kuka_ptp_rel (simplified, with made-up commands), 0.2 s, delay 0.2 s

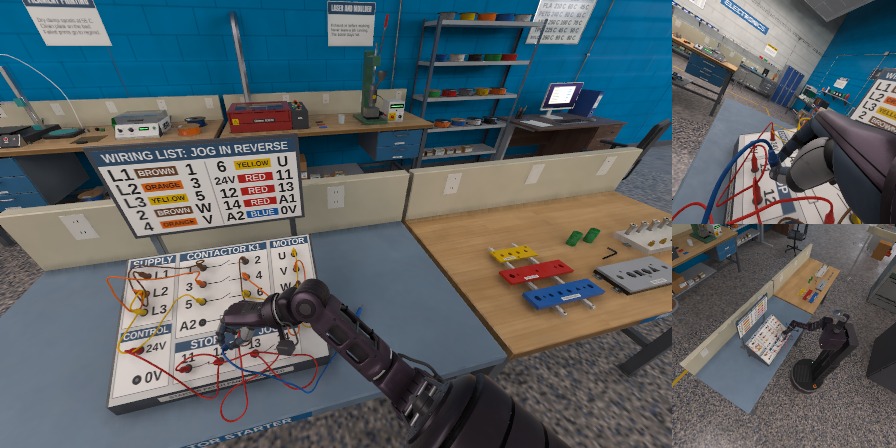R joints 8 25 -4 120 61 -64 -12, 461 -90 186, 21 47 -86, 73 51 46, 0, tips 12 30 104, 13 49 106, 5 38 53, -9 36 47, -19 36 42. Torso joints 781. Base. Head -43 35. Camera 115 -63 670, 60 -56 -58, -69 -73 0

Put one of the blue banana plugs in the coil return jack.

PTP_REL {A1 6.61, A2 -3.49, A3 -1.47, A4 -11.91, A5 -1.07, A6 1.33, A7 1.82}
GRIP(0.0)
